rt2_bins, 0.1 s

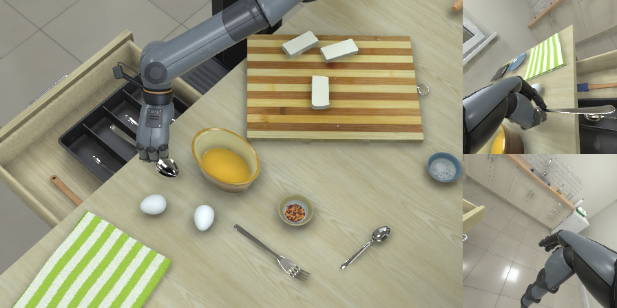R 530 -289 327, 0 0 -100, 98 -21 0, 96, tips 17 -13 122, 29 106 123, 6 107 125, -18 107 121. L 601 353 184, 1 4 -100, -80 -60 -3, 0, tips 17 -38 123, 24 -56 125, 6 -45 65, -13 -42 58. Camera 1085 1025 1576, -37 -34 -86, -67 74 0

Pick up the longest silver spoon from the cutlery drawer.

0 128 128 128 128 128 128 0 128 128 128 128 128 128 128 128 128 128 128 128 128 130 120 128 128 128 254 128 128 128 128 128 128 128 128 128 128 128 128
